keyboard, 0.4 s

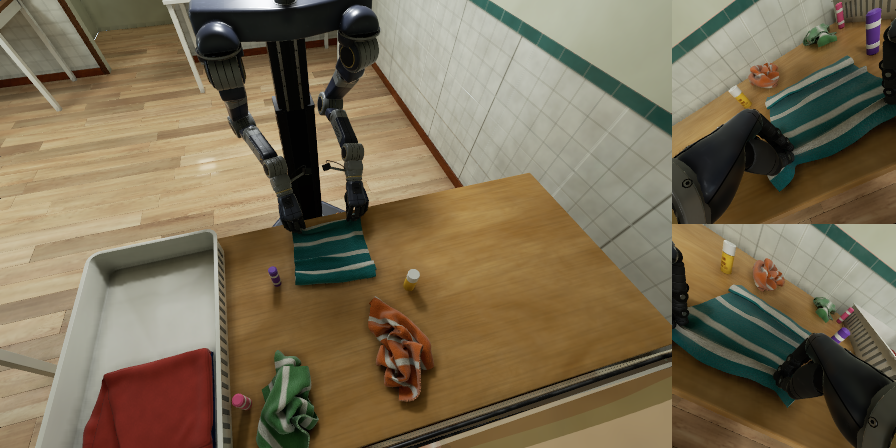R -134 892 646, 20 97 -12, 25 -17 -95, 0, tips 13 40 124, 21 44 123, 3 54 126, -12 47 122, -28 49 110. L 41 892 693, -12 97 -21, -26 18 95, 0, tips 16 -39 124, 21 -53 126, 4 -53 124, -12 -47 121, -28 -49 109. Base. Camera 1733, -1 80 59, 100 1 0

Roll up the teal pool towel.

R> d1 f1 s2 L> d1 f1 s2 B -19 0 0.0
